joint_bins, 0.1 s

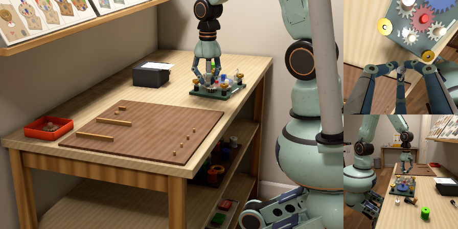R joints 23 4 127 7 38 160, 312 -134 74, 0 0 -100, -99 15 0, 18, tips 0 -16 146, 15 9 146, -15 8 146. Torso joints 155. Base. Camera -100 1387 554, 32 -88 -36, -94 -33 -1

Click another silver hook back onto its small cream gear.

137 131 122 129 132 127 6 128 128 128 128 128 128 128 128 128 128 128 128 128
